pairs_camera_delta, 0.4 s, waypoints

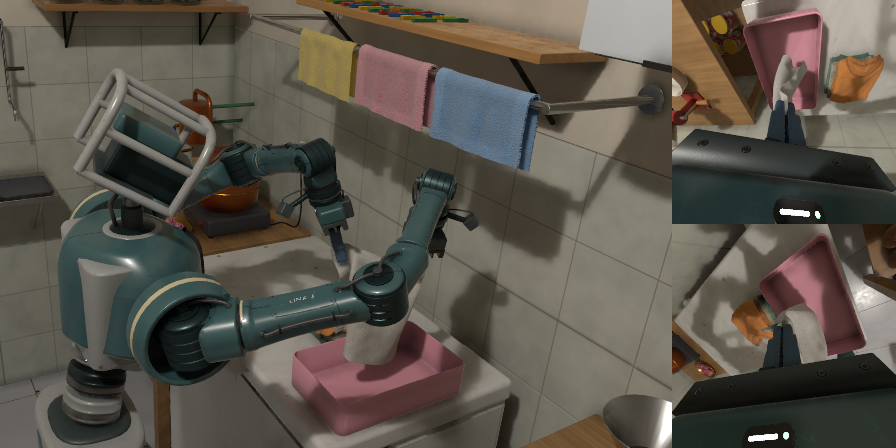R 171 89 1454, -11 77 63, 19 64 -75, 1. L 9 61 1375, 23 88 41, -18 -37 91, 2. Base. Camera 927, 8 -92 -39

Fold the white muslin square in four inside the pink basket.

R: position x=-4 y=+10 z=-3 rotation rx=+5.5 ry=+6.1 rz=+9.6 grip=+1 | L: position x=+4 y=-23 z=+5 rotation rx=+4.4 ry=+10.2 rz=+2.3 grip=-1 | base forward=+0 left=+0 turn_left=+0.0
